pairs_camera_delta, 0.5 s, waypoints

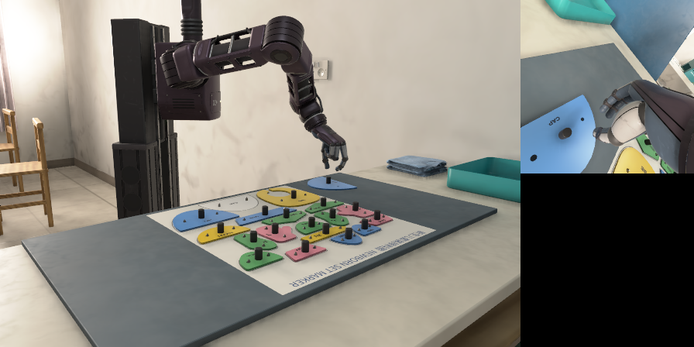R 204 -22 1213, 0 97 22, 79 14 -60, 22, tips 12 22 105, 20 57 105, 6 56 105, -8 34 55, -18 33 50. Base. Camera 333, 0 -97 -23

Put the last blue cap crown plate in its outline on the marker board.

position x=-4 y=+4 z=+42 rotation rx=+0.5 ry=+1.5 rz=+0.2 grip=+1 thumb thumb_x=+0 thumb_y=+0 thumb_z=+0 index index_x=+0 index_y=+0 index_z=+0 middle middle_x=+0 middle_y=+0 middle_z=+0 little little_x=+0 little_y=+0 little_z=-1 | base forward=+0 left=+0 turn_left=+0.0
